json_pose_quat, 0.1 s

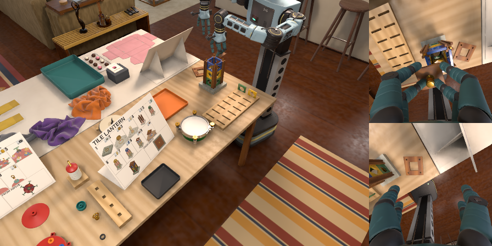R 406 -239 293, 0 0 -100, -27 -96 0, 112, tips 19 -66 131, 19 66 131, -19 66 131, -19 -66 131. L 497 57 289, 0 0 -100, -6 -100 0, 33, tips 19 25 131, 19 -25 131, -19 -14 129, -19 14 129. Base. Camera 1403 1185 1157, -35 -60 -72, -86 51 -1
{"right": {"position": [0.406, -0.239, 0.293], "rotation": [0.001, 0.990, -0.138, 0.000], "gripper": 0.112, "thumb": [0.019, -0.066, 0.131], "index": [0.019, 0.066, 0.131], "middle": [-0.019, 0.066, 0.131], "ring": [-0.019, -0.066, 0.131]}, "left": {"position": [0.497, 0.057, 0.289], "rotation": [0.001, -1.000, 0.028, 0.000], "gripper": 0.033, "thumb": [0.019, 0.025, 0.131], "index": [0.019, -0.025, 0.131], "middle": [-0.019, -0.014, 0.129], "ring": [-0.019, 0.014, 0.129]}, "base": [0.000, 0.000, 0.000]}

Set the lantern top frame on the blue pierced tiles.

{"right": {"position": [0.437, -0.198, 0.244], "rotation": [0.001, 0.990, -0.138, 0.002], "thumb": [0.019, -0.066, 0.132], "index": [0.019, 0.066, 0.132], "middle": [-0.019, 0.067, 0.132]}, "left": {"position": [0.513, 0.122, 0.284], "rotation": [0.001, -1.000, 0.028, 0.001], "middle": [-0.019, 0.002, 0.121], "ring": [-0.019, -0.002, 0.121]}}
